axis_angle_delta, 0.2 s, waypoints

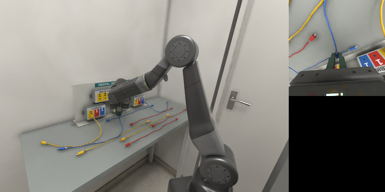R 519 352 914, 42 1 -91, -2 100 0, 11. Base. Camera -254 387 1298, 92 -23 -31, -22 -97 8

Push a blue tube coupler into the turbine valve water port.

position: 0.0 2.2 0.3; rotation: -0.01 0.00 1.00 9.0; gripper: 0.0
base: 0.0 0.0 0.0
